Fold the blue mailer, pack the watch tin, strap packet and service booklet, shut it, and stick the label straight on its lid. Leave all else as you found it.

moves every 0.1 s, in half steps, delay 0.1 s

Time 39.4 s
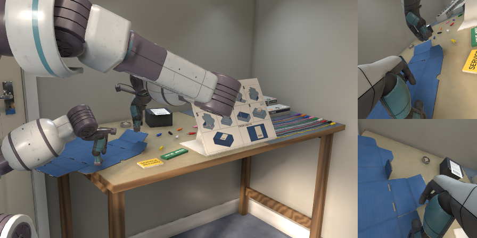C515 R456623635500599484478516596026t525526633i525590635m509554593e529559526 L427639590500598522501522402027t524475634i525409636m508446593e323624512

R491516513507464504500
R489518513505462505500 L498522499
R492520515505462505500
R492518515505464505500
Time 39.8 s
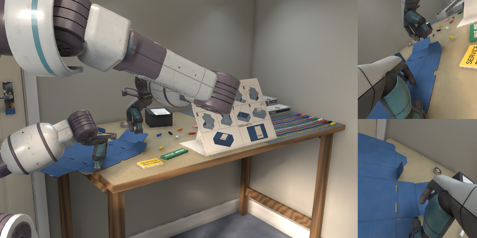C515 R454626638502599489452510587026t525526633i525590635m509554593e528558527 L427640589500598521501521402025t524472632i525409636m508446593e323624512

R492516515505464503500 Lt501503503
R490516515507462502500
R489514513507462504500 Lt501504503
R493516512505462505500
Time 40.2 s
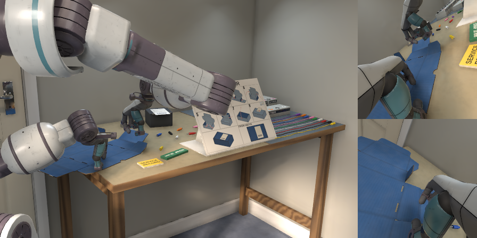C515 R452628642502600495429505571026t525526633i525590635m509554593e525560530 L427640589500598520501520402025t524472632i525409636m508446593e323624512

R493516512505462503500 Lt501505503
R494524510505466503500 Lt501505504
R494550510504480501500 Lt501506504
R496572507e475526509 L499520502
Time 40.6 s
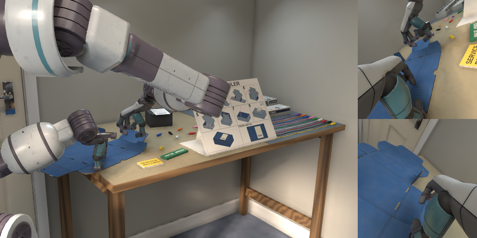C515 R450632644500600500414500550026t525526633i525590635m509554593e520564534 L427640589500598520501520402025t524473632i525409636m508446593e323624512

R497568505500498500500e481522507 L503520512t501506504
R501548502t499500500 L508518521
R502532499 L510520520t502504504
Rt499499501 L510522522t503503503
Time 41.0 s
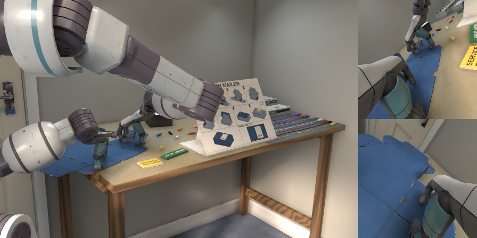C515 R449641645500600501413500549025t524526632i525589633m509554593e517566535 L428639591500598520501520402029t522476634i525409636m508446593e325623514

Ri499502503
Lt505502503
Rt499499502i499503504
Lt505501503
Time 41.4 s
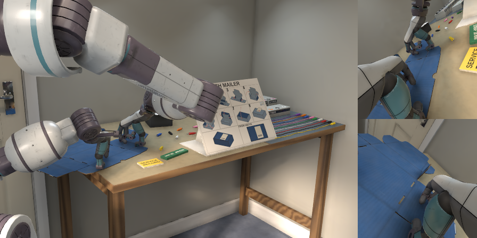C515 R449641645500600501413500549025t524526632i525589633m509554593e517566535 L429639592500598519501519402028t523476633i525409636m508446593e326623514

R506520498i499503505 L501522512502500501500t505501503
R512486497498500499500t499499502i499504505 L501526510497502503500
R517454495498504499500 L500530508490506503500t505501503
R519450495497518497500t500499500 L500532506486506502500t505501503e493496510
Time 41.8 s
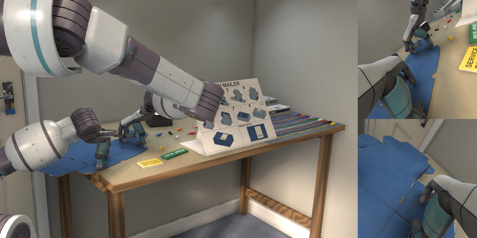C515 R451639644500600500413500550027t524526634i524592637m509554593e520564533 L429640592500599515499515401027t523475633i525409636m508446593e326624515

R516468489495530495500t500500499i500498498 L499534502484506502500t505501503
R517488485490534494500 L498536501484506502500
R520490488490536494500 L498536499486506502500t505502504
R524492489493536496500i500499499e522480483 L499534496492504502500
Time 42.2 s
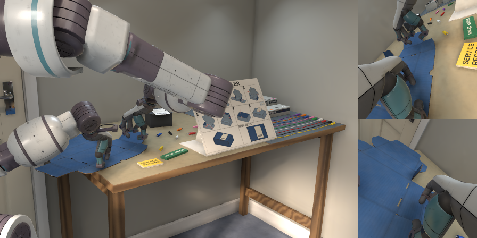C515 R455631641503600494429507570027t524526633i524591636m509554593e526560529 L429641591501600500493500400027t526475633i525409633m508446593e327622518

R523494485493536496500
R525492487492536494500 L501534496499500502500t502501504
R522492488492534494500t501500500 Li500501503
R522494490493534496500
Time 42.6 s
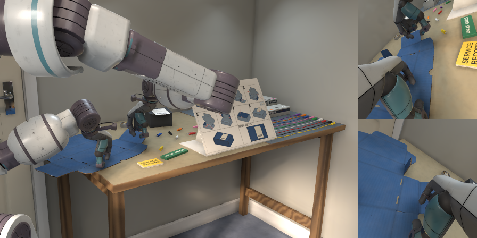C515 R459629637505599488447513584026t524526633i525590635m509554593e529557526 L429641591501600500493500400027t526474633i525409633m508446593e327622518

R522494490493536496500 Lt502502504
R520496490492536494500 Lt501502504i500501504
R519496493492534494500
R522502496493532496500
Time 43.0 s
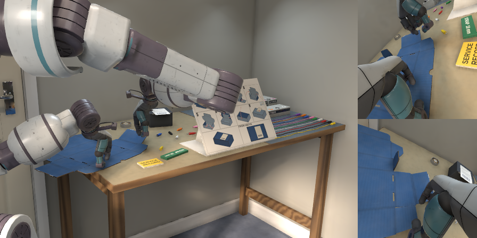C515 R463627634504598482472519594026t524526633i525590635m509554593e531557524 L429641591501600500493500400027t526474633i525409634m508446593e327622518

R525514499493526496500 Lt500502503
R521550507495514497500e491510505
R511576511e485522506 Li500501504
R505570509e487524504
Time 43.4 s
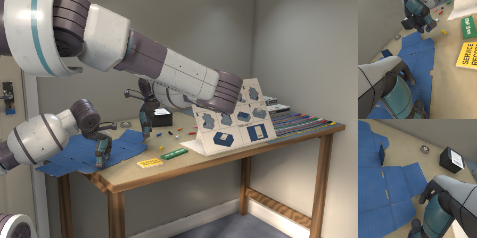C515 R467633634503597477487523596026t524526633i525590635m509554593e529559525 L429641591501600501493501400027t525474634i525409634m508446593e327622518

R501544502 Lt500502503
R496518493 Lt499501503
R491512482
R488512480i500501501
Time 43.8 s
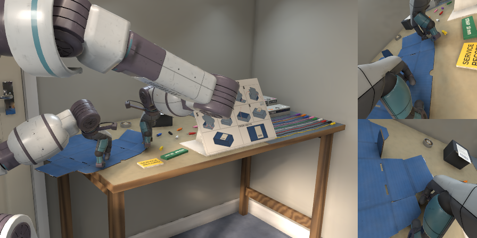C515 R466640634503598478487522597026t524526633i525590634m509554593e529561524 L429641592501600501493501400027t525475634i525410635m508446593e327622518

R492512486i500501501 Lt499501502
Ri500501501
hold
R499512498i500501502 Lt498501502
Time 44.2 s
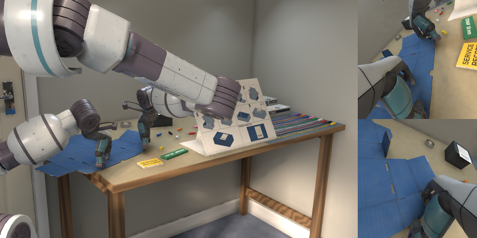C515 R465640631503598479487521597026t524526633i525590635m509554593e529561523 L429641591501600501493501400027t525474634i525409635m508446593e327623518

Li499500504
R497510497
R491502490
R484490481
R480474472
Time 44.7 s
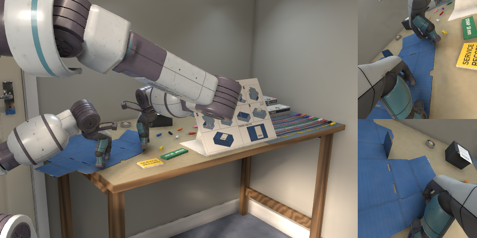C515 R463639629503598478487522597027t524526633i525592636m509554593e530561522 L429641592501600501494501400027t525475634i525410635m508446593e327623518

R480464472 Lt498501501
R486480479i500498499
R493498491i501495498 Lt497500501i499499504
Ri501494497
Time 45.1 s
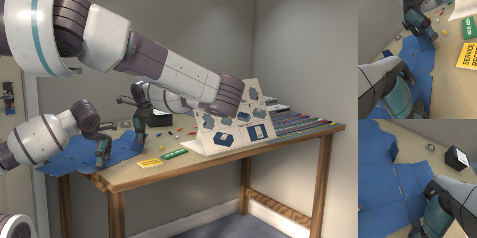C515 R461633625503598478487522597028t525526633i524595637m509554592e532559521 L429641592501600502494502400027t524475633i525410635m508446593e327623518

Ri501494497 Li499498504
Ri501493497m500500502
Ri501493497
Ri501493496m500500503
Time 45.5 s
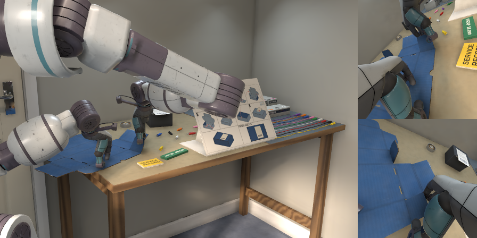C515 R461632625504597478487522597027t525526633i524593636m509554591e531559521 L429641592501600502494502400026t524474633i525410635m508446593e327623518

hold
Ri501494497m499501504
hold
Li499497504
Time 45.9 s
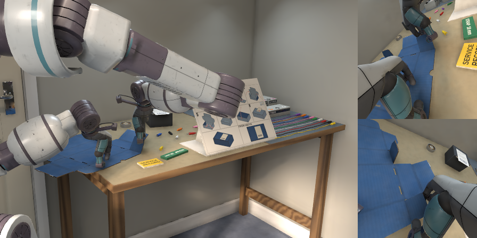C515 R461632625504597478487522597026t524526633i525590634m508554591e531559521 L429641592501600502494502400026t524474633i525410635m508446593e327623518

Ri501495498m500501504
Rm500501505
hold
Ri501496499
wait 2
Rm500501504
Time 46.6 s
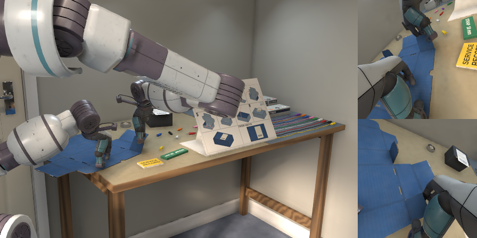C515 R461632625503597478487522597026t524526633i525590635m508554593e531559521 L429641591501600502494502400026t524474633i525409635m508446593e327623518

hold
Ri500496499
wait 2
Rm500500504
R489506482i501497499
R472494460 Li499497505
R461500442
R460524438e507508479
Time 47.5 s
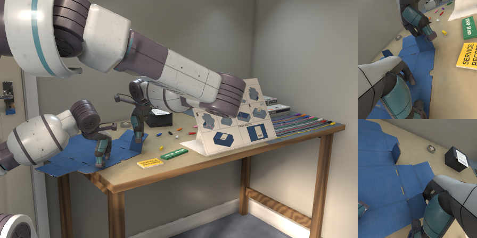C515 R457630620503598478487522597026t524526633i525590635m508554594e533559518 L429641591501600502494502400026t524474633i525409635m508446593e327623518

R468536453i500498500m500501499e502510485
R479542470m500500497
R489538484i499500500
Ri499501500 Lt498502501
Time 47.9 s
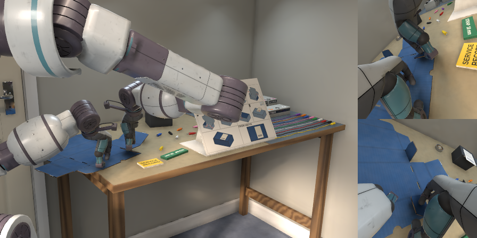C515 R450638610503597478487523597025t524526633i525587634m508554594e533562516 L429641591501600502494502400026t524474633i525409635m508446593e327623518

R503488503i499502501 Li499496505
R504454507i499503501
R505426509
R505418509 Lt499501501
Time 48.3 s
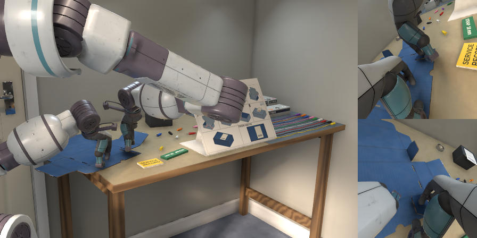C515 R451631611503597478487522597026t524526633i525590635m508554593e534559516 L429641592501600502494502400027t524475633i525410635m508446593e327623518

R495438526502492501500i500501500
R478468564512476505500e488490532
R463496589519462507500e476502542
R457500599521458509500
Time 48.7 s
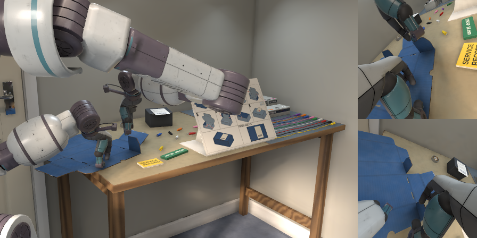C515 R447619620503599484475516595026t524526633i525591635m508554593e532556522 L429641591501600502493502400026t524474633i525409635m508446593e327623518

R458502595521458509500
R458502587519458507500 Li499495505
R459506578512456505500
R460508571505454505500
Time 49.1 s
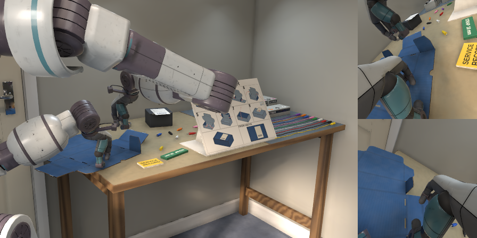C515 R438618639501600498445502584026t524526633i525591635m508554593e524558533 L429641591501600502493502400026t524474633i525409635m508446593e327623518

R460510567501452502500
R459510563501452502500
R468506550501462502500
R486506525
